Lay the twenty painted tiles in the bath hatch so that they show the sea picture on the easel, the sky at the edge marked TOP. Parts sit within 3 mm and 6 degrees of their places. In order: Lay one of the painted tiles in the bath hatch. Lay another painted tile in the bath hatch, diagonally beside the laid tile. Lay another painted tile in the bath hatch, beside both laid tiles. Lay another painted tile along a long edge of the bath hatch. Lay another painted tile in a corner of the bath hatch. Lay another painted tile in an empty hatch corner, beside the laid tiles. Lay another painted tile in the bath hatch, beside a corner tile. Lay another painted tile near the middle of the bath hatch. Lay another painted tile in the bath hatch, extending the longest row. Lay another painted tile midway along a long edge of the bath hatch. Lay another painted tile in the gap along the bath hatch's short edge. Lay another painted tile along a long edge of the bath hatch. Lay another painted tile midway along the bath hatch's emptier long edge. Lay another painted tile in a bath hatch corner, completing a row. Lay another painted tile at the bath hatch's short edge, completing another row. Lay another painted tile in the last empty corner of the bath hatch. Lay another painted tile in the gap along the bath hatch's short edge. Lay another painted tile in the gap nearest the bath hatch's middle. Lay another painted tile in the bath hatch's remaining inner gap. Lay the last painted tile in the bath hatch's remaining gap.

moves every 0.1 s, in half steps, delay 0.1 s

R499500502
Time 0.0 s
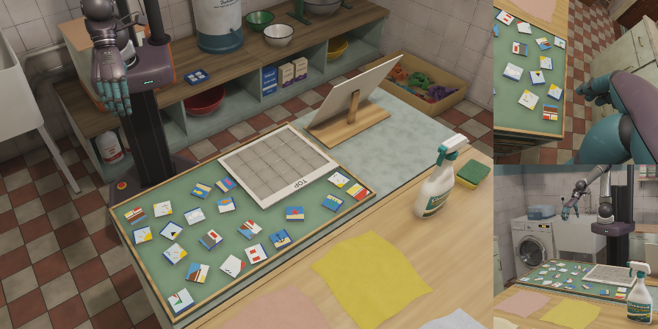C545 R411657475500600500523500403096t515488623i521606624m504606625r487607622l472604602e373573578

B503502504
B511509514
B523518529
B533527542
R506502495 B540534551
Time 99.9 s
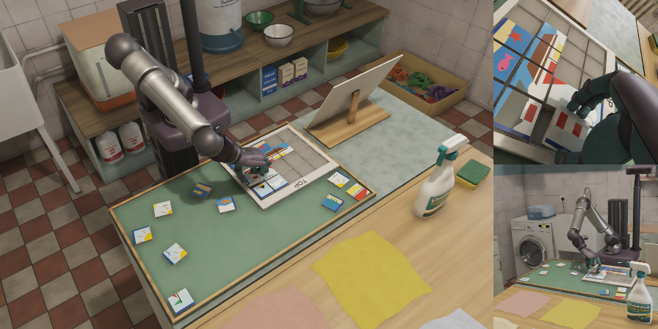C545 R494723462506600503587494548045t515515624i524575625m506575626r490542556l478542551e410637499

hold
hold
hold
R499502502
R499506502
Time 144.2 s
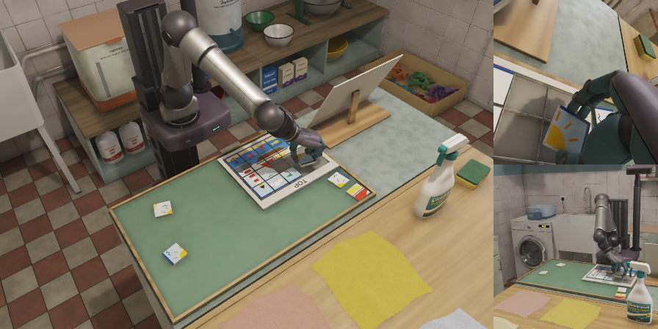C545 R541721479504600502591495541045t514515624i523574625m506575625r490543556l478542551e453632508

R534520518501472498500
R516512509
hold
hold
hold
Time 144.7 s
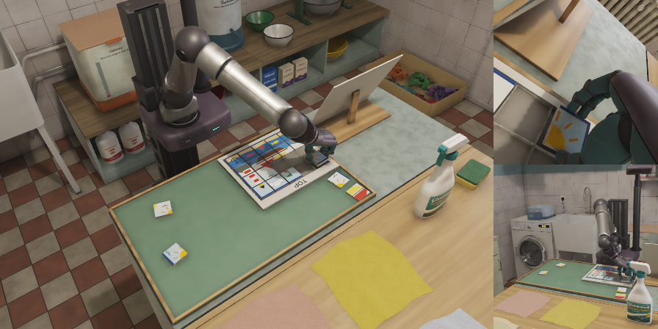C545 R547725482504600503583495555045t514515624i523574625m506575625r490543556l478542551e457636504

hold
hold
R496498499
hold
R496496499
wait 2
R497498500
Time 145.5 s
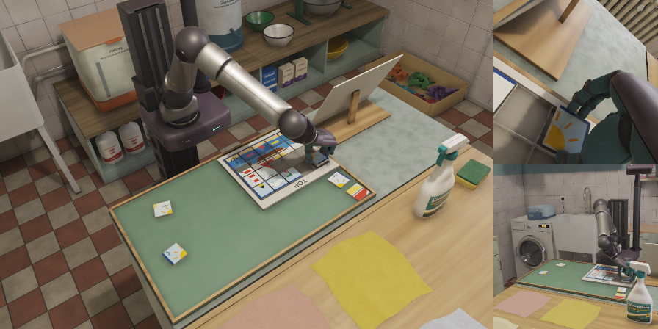C545 R547725482504600503583495555045t514515624i523574625m506575625r490543556l478542551e457636504

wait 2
R497502500500502500500
R498506503500504500500
R498510503
R498510503t502517498
R498508503t501508499i500496499m500496499
Rt500499500i500501500m500501500
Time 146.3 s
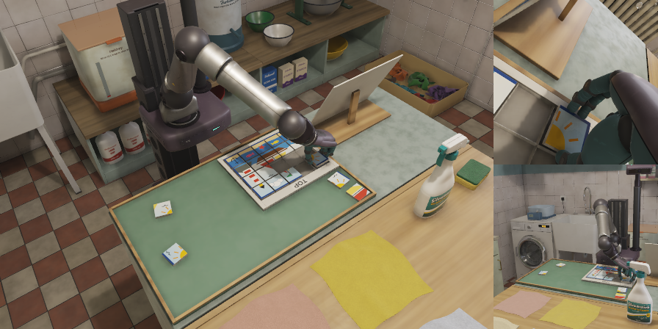C545 R547727482504600503584495554045t514514624i523574625m506575625r490543556l478542551e457636504

Rt500498500i500503500m500503500
R497500500t500496500i500504500m500504500
Rt500495500i500508500m500507500r500498502l500499502
Rt501498500i500506500r500499504l500499503
Rr500498507l500498504
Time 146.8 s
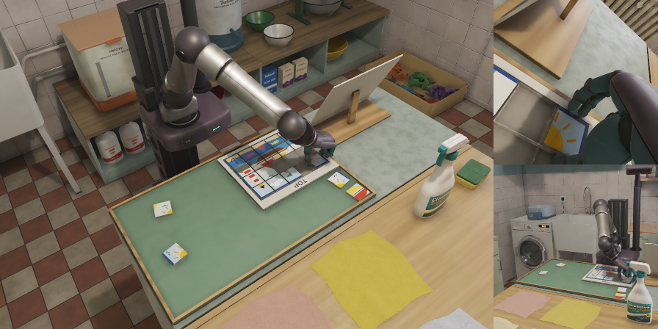C545 R547727482504600503584495554054t514510624i524579625m506579625r490543556l478542551e457636504

Rm500501500l501498505
R497492500r500500504l501499503
R499482502t500501500r500500502l500500503
R501472496r500500502l500500502
R506468489500498500500
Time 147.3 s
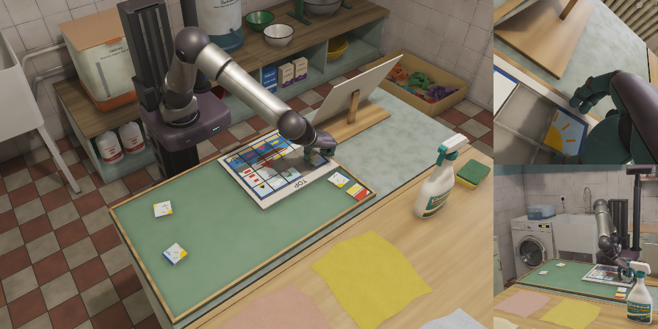C545 R547727482504600503584495554058t515510624i523583625m506583625r490541563l478540557e457636504

R517472471499494502500r500500502l501500501
R536478447499486502500r500499501l501500501
R549490426498480503500r500499501
R554506416498478503500
R547518425498480503500
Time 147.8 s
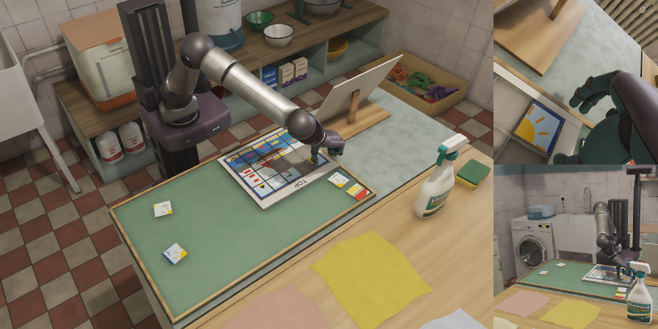C545 R553722473503600503580496561057t515511624i523583625m506583625r490540566l479540559e465645498

R535524444498486503500
R518520466497492500500
hold
hold
R498498499
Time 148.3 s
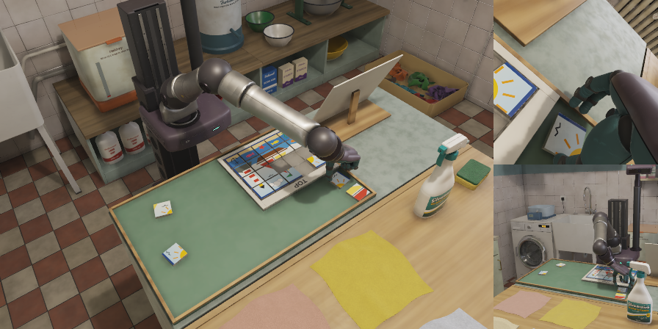C545 R559726464501600501574498567057t515511624i523583625m506583625r490540566l479540559e471655493

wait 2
R499514502
R499526502500498500500
R499532502
R498524499t500507500i500494500m500494500
R497514500t500513500i500488500m500488500
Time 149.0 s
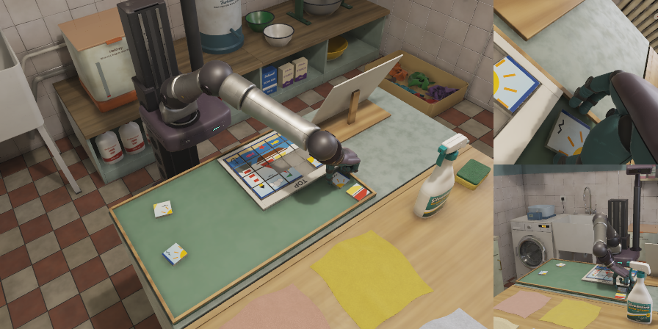C545 R560730464501600501574498568057t515511624i523583625m506583625r490540566l479540559e472656492

Ri500488500m500488500
Rt500503500i500500499m500501500
Rt501510499i500499500m500500499r500500498l500500499
Rt502517497i499496499m500496498r500500497l500500497
R499500502t502517497i499493499m500493498
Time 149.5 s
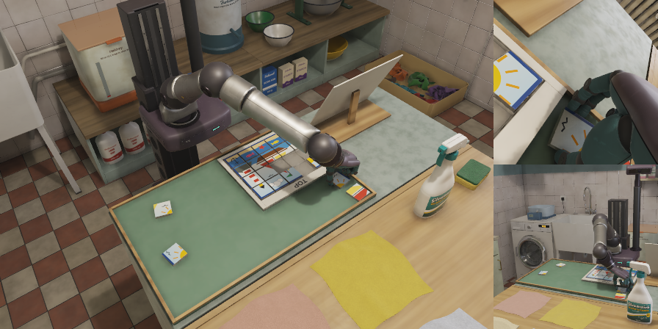C545 R559731463501600501574498568047t515515624i524578625m506578625r490540565l479540559e472656492

R499494502t502518497i499490499m500490498r500500497
R499484502r500500497l501501498
R499474502l501501498e504492508
R496464502t501518497r500500497l501501498
R492462507500502500500i499491498l500500498
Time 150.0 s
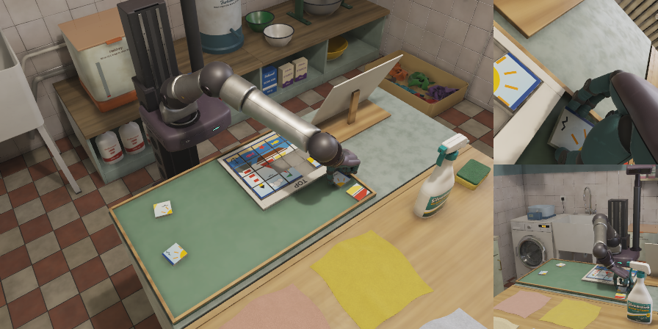C545 R560728463501600501574498568045t515517624i524577626m507577625r490540561l479541555e472655493

R487462517r500501497l500500498
R470462543501506498500
R451462568502510497500r500501498l500501498
R429470599502514497500
R415484619502516497500
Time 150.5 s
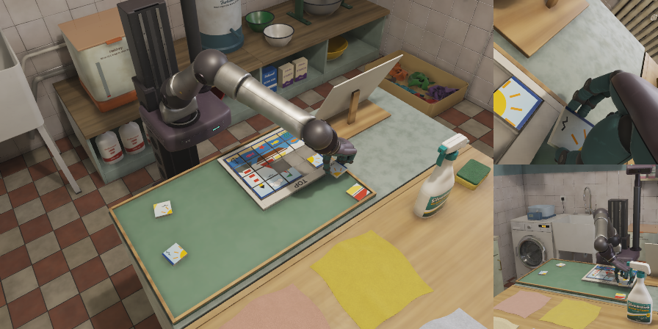C545 R554721471502600502576497564045t515517624i523577625m507577625r490541557l479541552e463643500

R416506620502516497500r499501499
R424522606502514497500
R443530578503512500500
R460528552
R478520529
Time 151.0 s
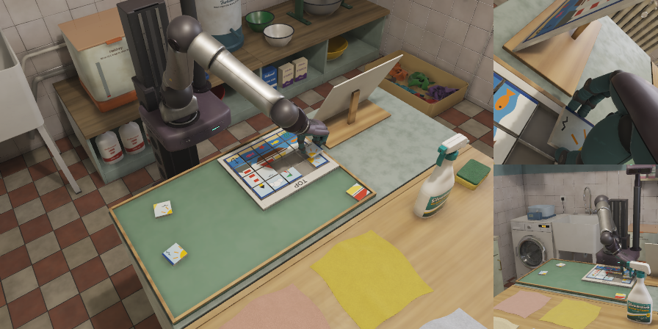C545 R540723492505600503583495556045t515517624i523577625m507577625r490542556l478542551e450630512

hold
hold
hold
hold
R497502500
R497508500500498500500
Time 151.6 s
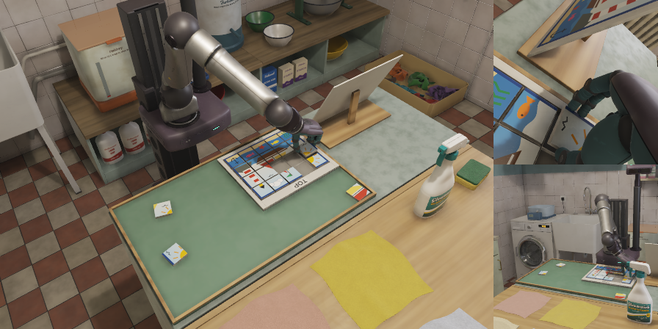C545 R538725495504600503583495555045t515517624i523577625m507577625r490542556l478542551e450629512

R497510500
R497510500t500514498i500493499m499493498r500501500
R497506500t500505500i500498500m500498500
Rt500499500i500501500m500501500r500499500
Rt500497500i500504500m500503500r500499500
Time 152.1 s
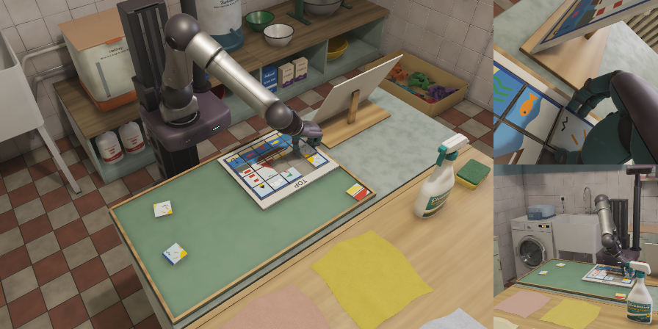C545 R538727495504600503583495556046t515516625i524577625m506577625r490542556l478542551e450630511

Rt500496500i500505500m500505500
Rt500495500i500506500m500506500r500500503l500499501
Rt500497500i500503500m500504500r500499504l501498505
Rr500499508l500499504
R497496500r500499506l500499503
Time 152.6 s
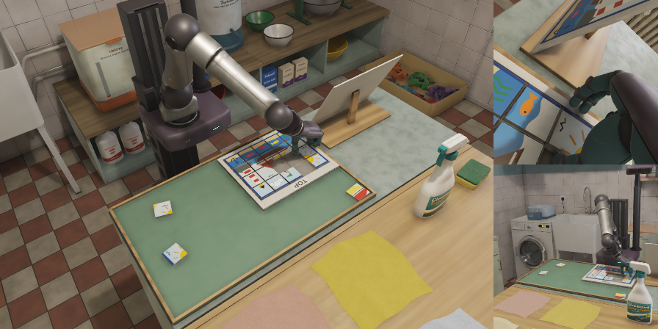C545 R538727495504600503583495556058t515511624i524583625m506583625r490540561l479540555e450630511

R497488500l500500502
R498478499r500500502
R504468495500504497500l500500502
R510462487498512499500r500500501
R524464465500532500500l500500502
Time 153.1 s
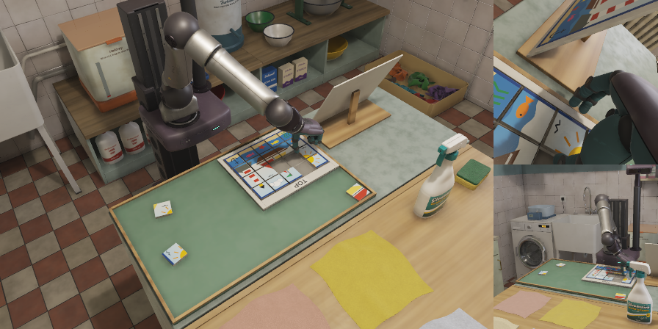C545 R539723494505600503584494554058t515511624i524583625m506583625r490540565l478540558e450629513

R541470443499552502500
R559480416499576502500l501500501
R574486400499594502500
R581492388499604502500l501499501e573514530
R587496383499608502500
